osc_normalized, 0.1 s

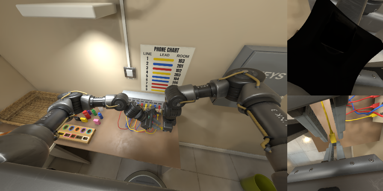R 422 -91 986, 0 0 -100, 100 -5 0, 10. L 426 -49 1002, -4 -76 -64, -100 5 1, 25. Base. Camera 131 10 1572, 69 9 -72, 12 -99 0

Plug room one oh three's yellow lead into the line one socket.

[0.000, 0.000, 0.000, 0.000, 0.000, 0.000, 0.99, -0.002, -0.012, -0.027, 0.000, 0.000, 0.000, 0.55, 0.000, 0.000, 0.000]
